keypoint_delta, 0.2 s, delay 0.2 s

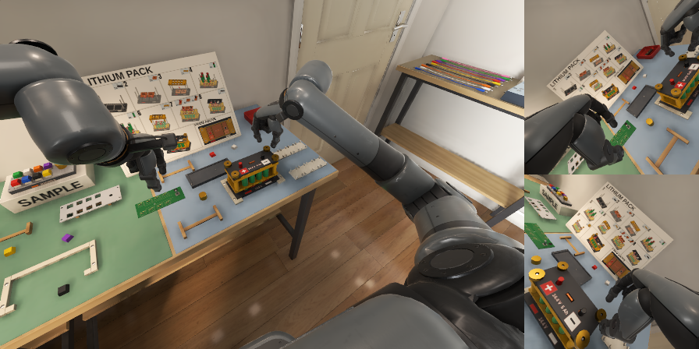R 15 384 505, 0 100 0, -74 -1 68, 17, tips 17 23 123, 26 70 125, 6 44 75, -13 40 67. L -223 329 305, -1 100 -1, 28 0 -96, 18, tips 16 -22 123, 26 -70 125, 6 -43 75, -13 -40 66. Base. Camera 505, 0 73 69, 100 0 0

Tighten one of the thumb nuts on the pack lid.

R500505499503500497496500503t500500500i500501500m500500500r500501500 L500500500501500496498500504t500500500i499500499m500500499r500499500 B500500500
